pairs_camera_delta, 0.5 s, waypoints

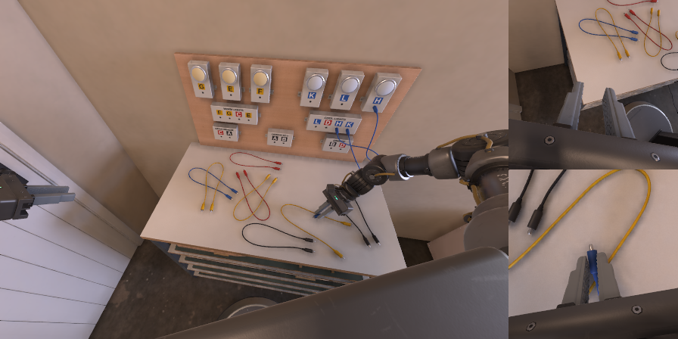R 267 182 784, -54 67 51, -33 -73 60, 11. L -478 61 483, 39 6 92, 82 44 -37, 25. Base. Head -13 50. Camera 747, 0 -64 -77

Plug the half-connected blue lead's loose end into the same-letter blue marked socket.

R: position x=-31 y=-73 z=-81 rotation rx=+0.1 ry=+21.8 rz=+19.2 grip=-11 | L: position x=+0 y=+0 z=+0 | base forward=+0 left=+0 turn_left=+0.0
